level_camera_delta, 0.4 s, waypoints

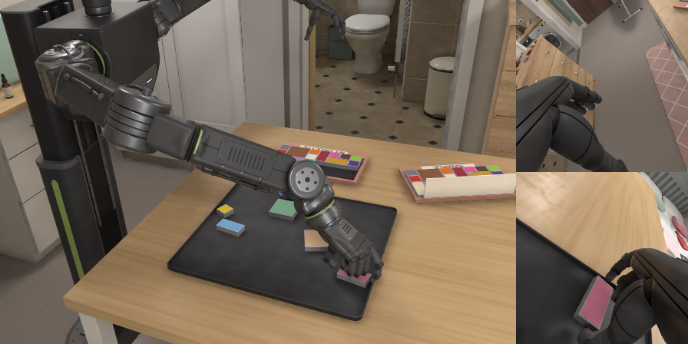R 141 630 701, 0 100 -1, 84 -1 -54, 42, tips 13 3 97, 12 79 98, 5 37 62, -8 34 55, -18 33 50. L 171 405 1447, 0 100 0, -100 0 3, 81, tips 13 10 103, 18 -89 104, 3 -90 105, -11 -90 102, -24 -88 86. Base. Camera 1496, -2 50 86, 100 5 0

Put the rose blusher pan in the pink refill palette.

R495507503500499500497t500500500i501494501m500500499l500500499 L499499500 B500500500
